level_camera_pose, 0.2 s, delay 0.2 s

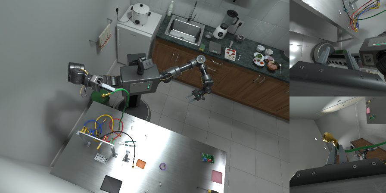R -83 763 457, 94 10 -31, -6 99 12, 8. L 623 1366 766, -78 56 -29, -63 -65 43, 50. Base. Camera 1575, 11 87 49, 99 -12 0
R479691364594510469494599512008 L656842441422556471437435543050 B500500500

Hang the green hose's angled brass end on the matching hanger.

R483713350584536460472593524000
